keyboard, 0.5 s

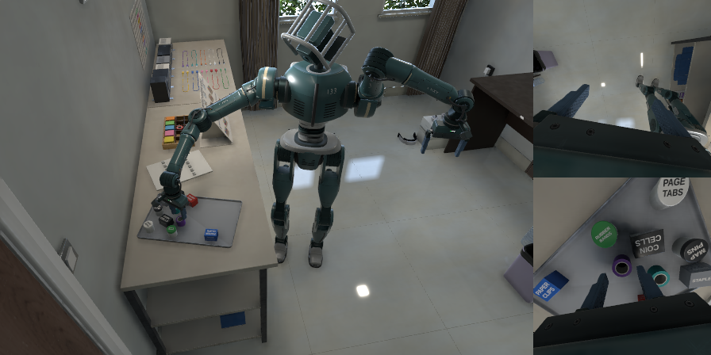R -386 1116 967, 0 100 1, -85 0 53, 51. L 641 768 970, 0 100 0, -99 0 15, 110. Base. Camera 1984, 0 68 73, 100 0 0

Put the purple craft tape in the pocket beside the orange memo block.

R> f26
